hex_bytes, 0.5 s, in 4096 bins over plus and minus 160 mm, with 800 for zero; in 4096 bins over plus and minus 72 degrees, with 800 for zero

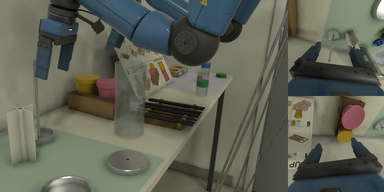R -103 134 1013, -37 93 7, -17 0 -98, 94. L -220 155 687, -23 97 5, -22 0 -98, 94. Base. Camera 362, 1 30 95, 100 -4 0

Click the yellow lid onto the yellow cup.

done
